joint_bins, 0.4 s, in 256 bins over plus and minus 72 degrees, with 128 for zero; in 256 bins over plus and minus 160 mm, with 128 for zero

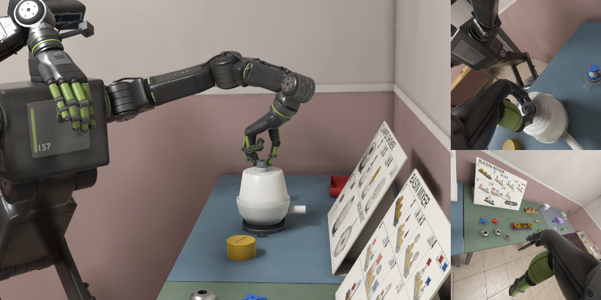R joints 112 37 -74 93 -101 98 -127, 520 -158 375, 0 0 -100, 100 0 0, 96, tips 15 -12 123, 21 106 124, 4 106 125, -13 107 122, -28 104 102. L joints 114 49 -125 63 132 -115 -145, 436 400 183, -1 0 -100, 91 41 -1, 22, tips 15 -30 123, 23 -66 125, 6 -67 125, -10 -40 63, -21 -39 57. Torso joints 366. Base. Camera 1690 -722 586, -76 61 -22, 63 78 -4

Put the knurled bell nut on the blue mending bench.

128 128 128 128 128 128 128 255 128 128 128 128 128 128 128 128 128 128 128 128 128 128 128 131 145 133 135 141 150 183 17 128 128 128 129 128 128 128 128 128 128 128 125 128 128 126 128 128 128 128
